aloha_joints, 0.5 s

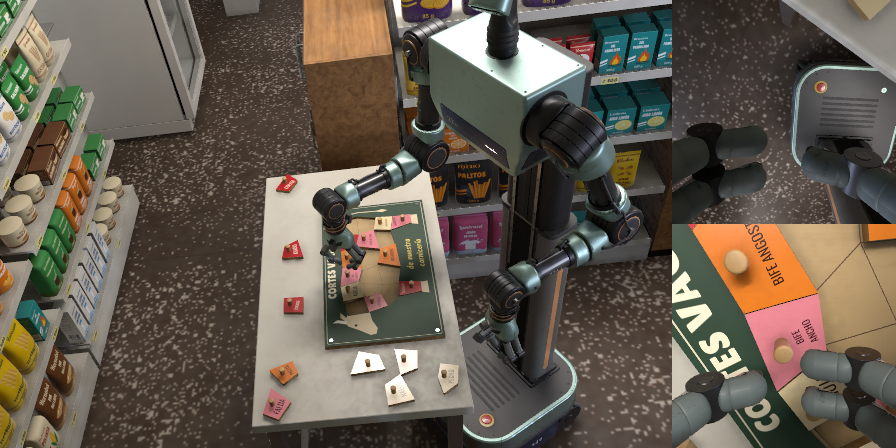R joints -2 0 95 3 -96 -127, 394 -223 888, -5 5 -100, -60 80 7, 18, tips 0 -18 129, 12 17 131, -12 17 131. L joints -31 6 120 5 -89 93, 249 258 899, 0 0 -100, 0 -100 0, 18, tips 0 18 129, 12 -17 131, -12 -17 131. Torso joints 908. Base. Camera 965 987 2375, -30 -65 -70, -84 52 -12
[-0.536, 0.104, 2.095, 0.086, -1.556, 1.621, 0.14, 0.000, 0.018, 0.129, 0.012, -0.017, 0.131, -0.012, -0.017, 0.131, -0.040, -0.008, 1.661, 0.044, -1.668, -2.210, 0.14, 0.000, -0.018, 0.129, 0.012, 0.017, 0.131, -0.012, 0.017, 0.131, 0.908, 0.000, 0.000, 0.000]

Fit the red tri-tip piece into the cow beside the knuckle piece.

[-0.532, 0.073, 2.098, 0.054, -1.565, 1.606, 0.14, 0.000, 0.018, 0.129, 0.012, -0.017, 0.131, -0.012, -0.017, 0.131, -0.036, 0.010, 1.650, 0.068, -1.663, -2.209, 0.14, 0.000, -0.018, 0.130, 0.012, 0.017, 0.131, -0.012, 0.016, 0.131, 0.908, 0.008, -0.031, 0.000]
